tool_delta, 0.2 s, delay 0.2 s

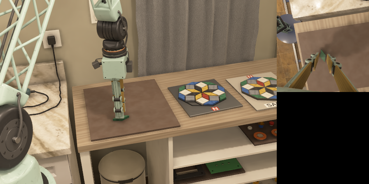R -115 738 1223, 0 100 0, 9 0 100, 36. Camera 792, -3 48 88, 100 6 0

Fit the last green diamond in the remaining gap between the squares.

R500500508500500500500
